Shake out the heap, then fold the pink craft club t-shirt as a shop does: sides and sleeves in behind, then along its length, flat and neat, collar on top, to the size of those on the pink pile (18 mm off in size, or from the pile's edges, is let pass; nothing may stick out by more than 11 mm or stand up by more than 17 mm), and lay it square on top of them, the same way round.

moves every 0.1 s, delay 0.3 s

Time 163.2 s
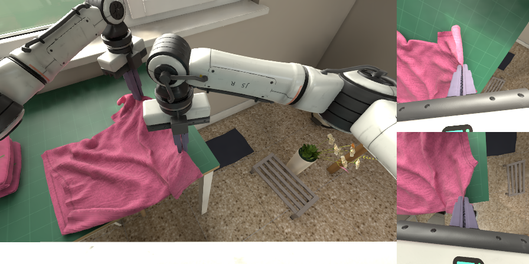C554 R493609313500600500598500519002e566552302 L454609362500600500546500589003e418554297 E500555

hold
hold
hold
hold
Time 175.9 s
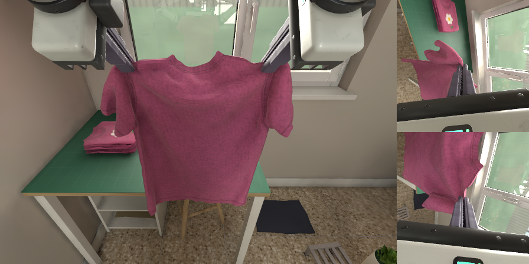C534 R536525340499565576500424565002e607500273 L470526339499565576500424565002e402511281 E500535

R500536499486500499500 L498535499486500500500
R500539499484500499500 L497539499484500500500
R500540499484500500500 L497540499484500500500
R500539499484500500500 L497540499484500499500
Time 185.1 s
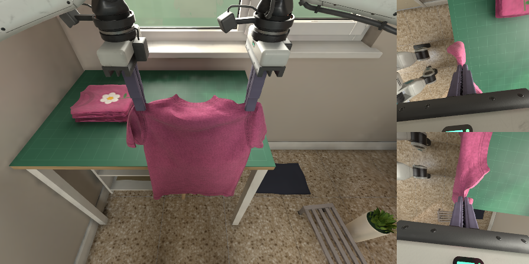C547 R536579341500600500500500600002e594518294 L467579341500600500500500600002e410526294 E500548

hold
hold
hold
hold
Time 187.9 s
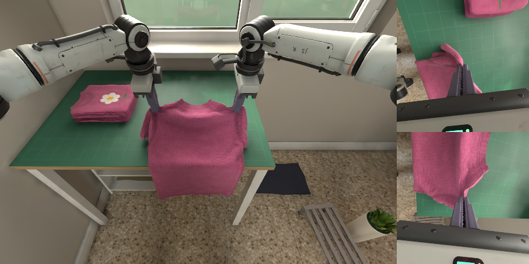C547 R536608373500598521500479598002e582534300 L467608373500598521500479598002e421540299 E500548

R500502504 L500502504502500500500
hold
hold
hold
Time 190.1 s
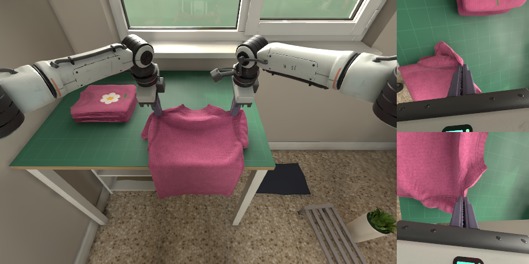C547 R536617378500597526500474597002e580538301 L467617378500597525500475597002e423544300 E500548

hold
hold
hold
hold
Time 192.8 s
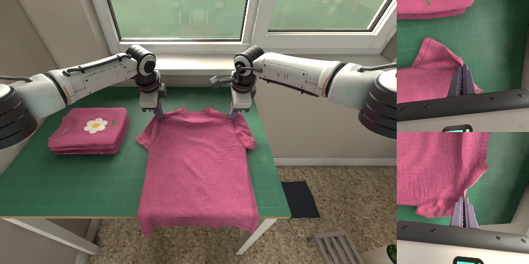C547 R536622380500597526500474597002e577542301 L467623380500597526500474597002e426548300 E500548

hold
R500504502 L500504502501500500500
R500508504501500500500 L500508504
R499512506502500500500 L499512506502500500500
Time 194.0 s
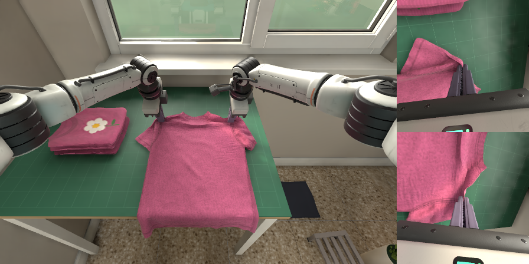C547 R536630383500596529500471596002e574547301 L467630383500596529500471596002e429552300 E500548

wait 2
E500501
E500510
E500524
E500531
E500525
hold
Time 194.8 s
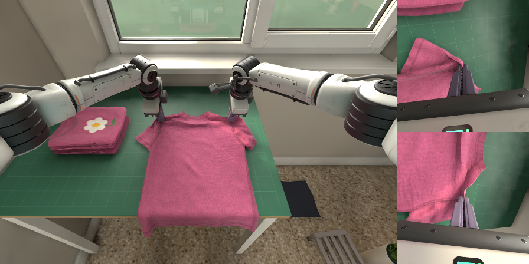C549 R536629384500596529500471596002e574547301 L467630384500596529500471596002e429551300 E500549

hold
hold
hold
hold
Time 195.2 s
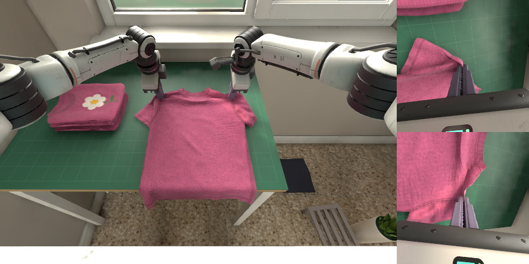C554 R536627385500596529500471596002e574545303 L467628385500596529500471596002e429549301 E500555

hold
B501500500
B510500500
B523500500
B531500499
B526500499
hold
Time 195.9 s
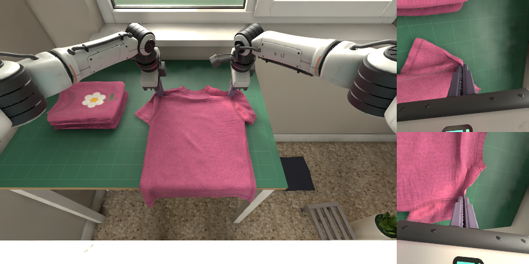C554 R536627386500595530500470595002e574545305 L467627386500596530500470596002e429549304 E500555

R499498498
L500497499
hold
hold
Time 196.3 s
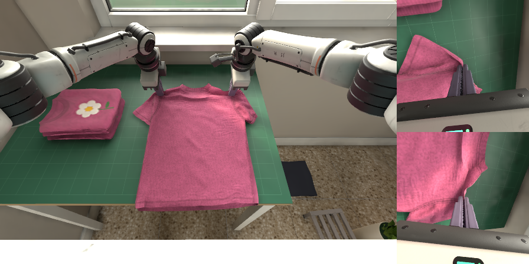C555 R536628385500596529500471596002e574545302 L467628385500596529500471596002e430549301 E500555

hold
hold
hold
hold
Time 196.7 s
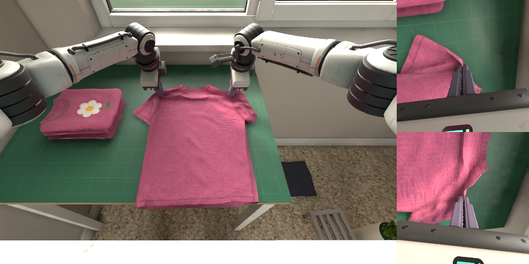C555 R536628385500596529500471596002e574545303 L467627385500596529500471596002e430549302 E500555

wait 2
R500502501 L500502501
R500504502499500500500 L500504502499500500500
R500506503 L500506502
R500505503499500500500 L500506502499499500500
hold
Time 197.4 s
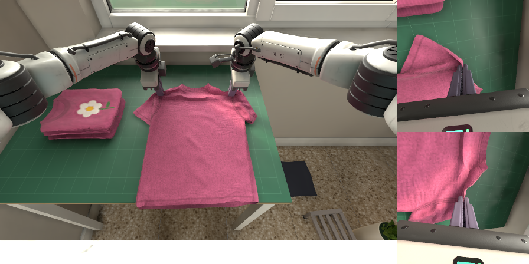C555 R536628385500596529500471596002e572545303 L467628385500596529500471596002e431550302 E500555

R500501500
hold
hold
hold
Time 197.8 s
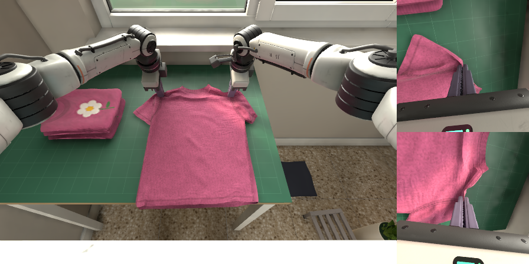C555 R536630386500596528500472596002e570547303 L467630386500596527500473596002e433550302 E500555

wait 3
R500500502500500500511 L500500501500500500512
R500499503500500500526 L500499502500500500526
L500499503
R500499502 L500499503
R500499502 L500499502
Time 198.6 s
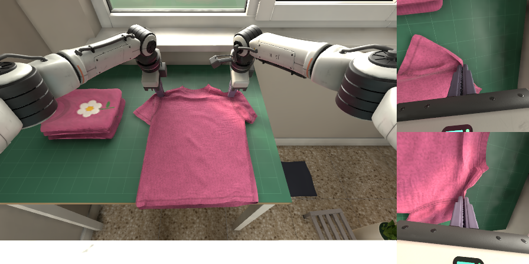C555 R536630387500596528500472596002e569547303 L467630386500596527500473596002e434550302 E500555

hold
hold
hold
hold
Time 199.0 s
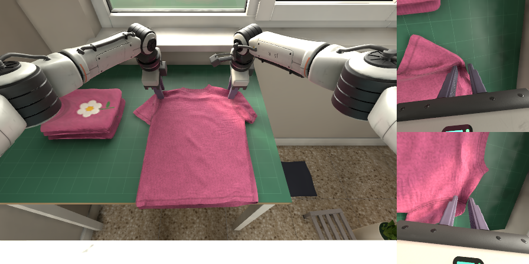C555 R536629387500596528500472596028e569547303 L467629387500596528500472596028e435550302 E500555

R500497500 L500497499
R500493500 L500494499
R500488499 L500489499
R500485498 L501486498
R500480498 L500482497
R500478498 L499479497
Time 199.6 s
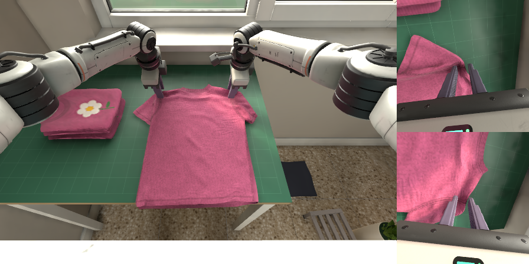C555 R536627387500596528500472596028e570545303 L467627387500596528500472596028e433549302 E500555

R500478496 L500478497
R500480494499499500500 L501479496
R499486492498496499500 L500486495499497499500
R498493489498492499500 L499494495499493498500
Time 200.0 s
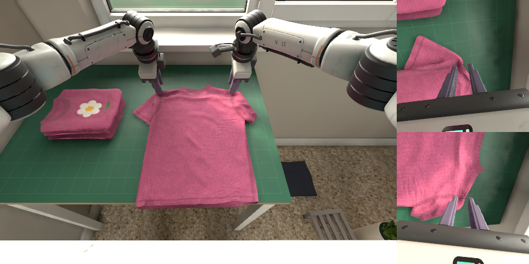C555 R536619386500596528500472596028e574540303 L467619386500596528500472596028e429545302 E500555

R496497484497489498500 L499499495499490498500
R494497479496488498500 L499499495499488498503
R490498474496487498500 L499500494499487498500
R488498471496487498500 L498500494498486498500e499497499
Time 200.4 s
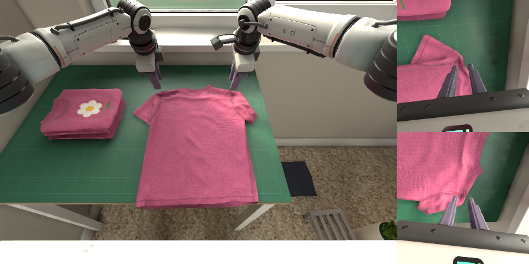C555 R536614382499597526492474596028e578537303 L466614384500596527492473596028e427543302 E500555

R486498468495487498500 L497500494498486497500e498497500
R484498465495488499500 L497499495499487497500e495497499
R482499462496488499500 L497500494499487497500e496500500
R481499461496487498500 L496500494499487498503
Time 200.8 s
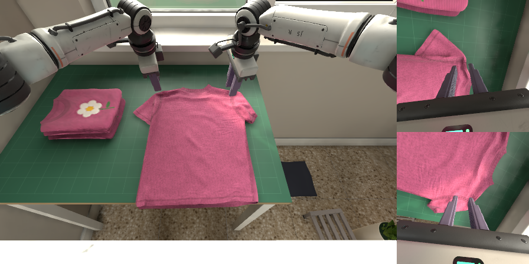C555 R531613371498598520473480594028e583535302 L466614381497597525472476593031e426543302 E500555

R480499460495487498500 L496500494498487498500
R479499459495487498500 L495500495498487497500
R478499460496487498500 L495500495499487497500
R478499460496487498500 L495500494499487498500
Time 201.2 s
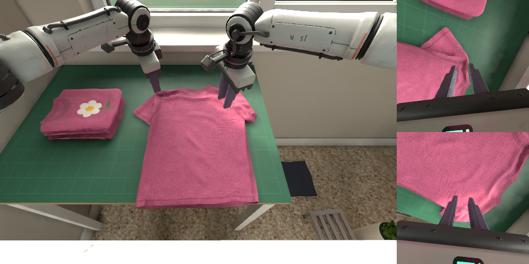C555 R523612354497599514455487588028e585533301 L464614379497597523454478586034e424543302 E500555

R478499461495488498500 L495500494499487498500
R477499462495488499500 L494500494499487497503
R477500465495487499500 L493500494498487497500
R478500467496487498500 L493500495498487497504
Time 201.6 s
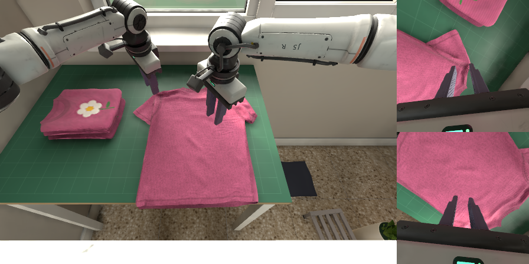C555 R514611336498600507438493578028e582532302 L462614376496598520437482575034e422543301 E500555

R479501470497487499500 L493500495499486498500
R478501473498486499503 L493500494499486498500
R477502474499486500500 L493500494499487498500
R476502475500486500506 L492501495498487497500
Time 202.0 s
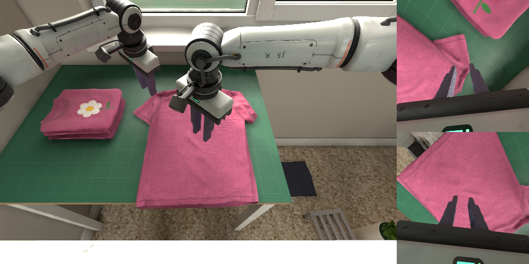C555 R504611321500600501424499565028e575532303 L459614374497598517422487561038e419544300 E500555

R475503476500486500500e478499501 L491500495498487497500e493497498
R474504476500486500500e476500501 L491500495499487497504
R474505477500486500500e474503500 L491500495499487498500
R473506477500486500504e473503499 L491500494499487498500
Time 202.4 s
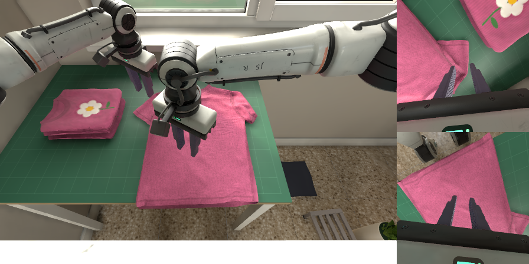C555 R494612310500600500412500547034e566533304 L456614372497599515411491544038e416544299 E500555

R473507479499486501500 L491500495498488497500
R473506481500487501500 L490500496499488497500
R475506482500489500500 L492500496499489498500
R477505484500490500500 L493500496499490498500
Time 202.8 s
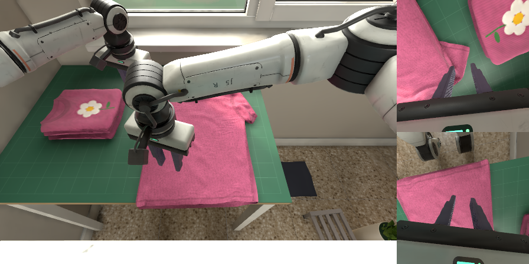C555 R482615300501600500404500527038e554534304 L452614369498599513404494526042e412544297 E500555

R480504487500491501500 L493500497499492499500
R483504489500492501503 L494500497499493499503
R486504491500493500500 L495500498499494499500
R489503493500495500500 L495500498499495499500
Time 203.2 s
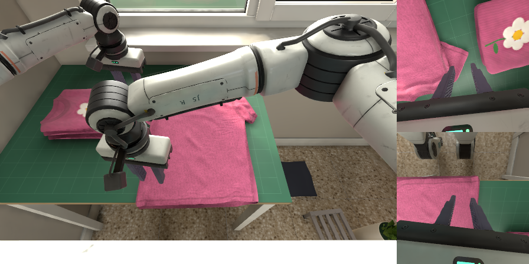C555 R471617293500600500401500511038e544536302 L448614368499599511400498510042e410544296 E500555

R492503495500496500500 L496500499500496499500
R494502497 L498500499
R496501498500499500500 L500500499500499500500
hold
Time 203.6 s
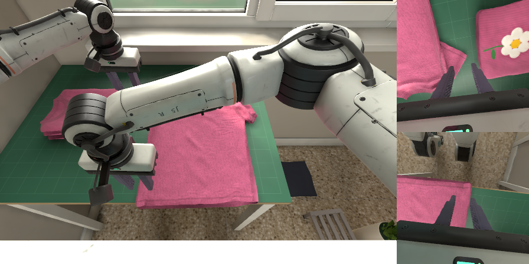C555 R466618289500600500400500502041e538537300 L446614367500600510400500501045e408544295 E500555

hold
hold
hold
hold
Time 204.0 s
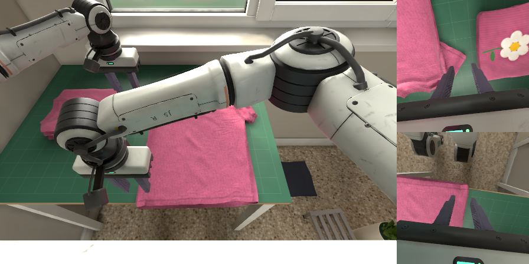C555 R464619288500600500400500500041e537537299 L446614366500600510400500500045e408545295 E500555

R500504500 L500506500
R499508499500500500497 L500513499499500500497
R498513498 L500519497498500500500
R498516497 L500523497497500500500
R498517497 L500524497497500500500
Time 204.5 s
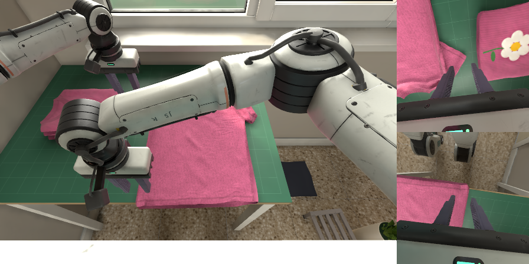C555 R464621288500600500400500500041e537538299 L446616366500600509400500500045e408546295 E500555

R498516497e500515498 L500523497498500500500
R499510498e504522498 L500514499
Re505526497
Re505527496 L500500500500500500500
